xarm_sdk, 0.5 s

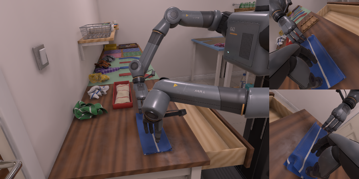R 571 -7 858, -1 -1 -100, -7 100 -1, 40, tips 17 18 124, 26 75 125, 6 75 124, -15 75 121. L 553 211 862, -1 1 -100, -6 100 1, 40, tips 17 -19 124, 26 -75 124, 6 -75 124, -15 -76 121. Base. Camera 632 783 1325, -1 -91 -41, -100 5 -8
right.set_servo_cartesian([571.1, -7.2, 858.4, -179.2, -0.7, -175.7])
right.set_gripper_position(358)
right.move_thumb(16.9, 18.3, 123.7)
right.move_index(26.1, 75.2, 124.9)
right.move_middle(5.6, 75.3, 124.3)
right.move_ring(-15.1, 75.2, 120.7)
left.set_servo_cartesian([553.4, 211.0, 861.7, 179.4, -0.3, -176.6])
left.set_gripper_position(354)
left.move_thumb(16.8, -18.6, 123.6)
left.move_index(26.1, -74.7, 124.4)
left.move_middle(5.6, -75.3, 124.4)
left.move_ring(-15.1, -75.5, 121.2)
base.move(0.0, 0.0, 0.0)

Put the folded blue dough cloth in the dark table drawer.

right.set_servo_cartesian([568.9, 0.6, 832.3, -179.2, -0.7, -175.7])
right.set_gripper_position(359)
right.move_thumb(17.0, 18.1, 123.8)
right.move_index(26.3, 75.3, 124.8)
right.move_ring(-15.3, 75.2, 120.7)
left.set_servo_cartesian([552.5, 209.2, 834.5, 179.4, -0.3, -176.6])
left.set_gripper_position(358)
left.move_thumb(16.8, -18.0, 123.6)
left.move_index(25.8, -74.8, 124.3)
left.move_middle(5.6, -75.4, 124.4)
left.move_ring(-14.8, -75.6, 121.2)
